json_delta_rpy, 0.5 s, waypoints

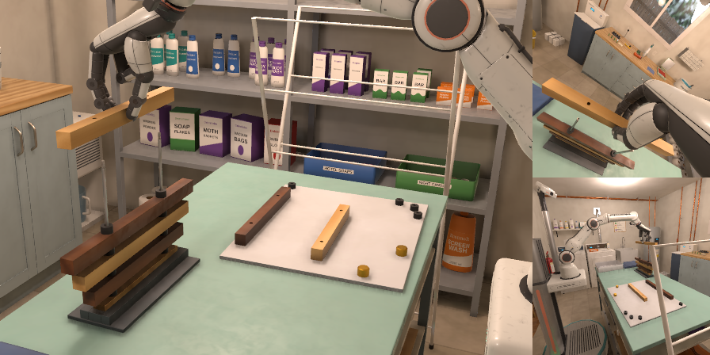R 856 56 368, 1 0 -100, 100 -3 1, 20, tips 22 50 175, 34 90 177, 9 92 177, -15 61 79, -31 60 72. Base. Camera 221 1047 664, 32 -88 -34, -94 -35 2

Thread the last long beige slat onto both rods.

{"arm": {"position": {"x": -14.5, "y": -0.6, "z": -37.7}, "rotation": {"roll": 0.8, "pitch": -3.1, "yaw": -2.7}, "grip": 0.04, "thumb": {"thumb_x": 2.1, "thumb_y": 27.2, "thumb_z": -10.1}, "index": {"index_x": -2.4, "index_y": -14.7, "index_z": -4.8}, "middle": {"middle_x": -1.4, "middle_y": -13.5, "middle_z": -5.5}, "ring": {"ring_x": 0.5, "ring_y": -0.2, "ring_z": 0.3}, "little": {"little_x": 0.7, "little_y": -0.1, "little_z": 0.0}}, "base": {"forward": 0.0, "left": 0.1, "turn_left": 0.0}}
